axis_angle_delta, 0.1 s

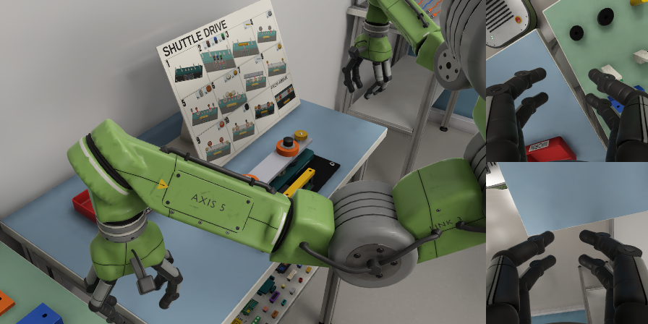R 407 -438 967, 1 0 -100, 98 -19 1, 31, tips 18 -23 147, 18 24 147, -18 23 147, -18 -24 147. L 409 380 967, 1 -1 -100, 48 88 0, 52, tips 19 34 147, 18 -34 147, -18 -34 147, -18 34 147. Base. Camera 50 646 1530, 45 -67 -59, -82 -57 2

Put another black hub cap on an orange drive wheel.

right position: 0.4 -0.1 -0.2; rotation: 0.23 0.97 0.04 0.3; gripper: 3.1; thumb: 0.0 0.0 0.0; index: 0.0 0.0 0.0; middle: 0.0 0.0 0.0; ring: 0.0 0.0 0.0
left position: 0.4 -0.1 -0.2; rotation: 0.24 0.97 0.01 0.3; gripper: 5.3; thumb: 0.0 0.0 0.0; index: 0.0 0.0 0.0; middle: 0.0 0.0 0.0; ring: 0.0 0.0 0.0
base: 3.7 -1.4 0.0
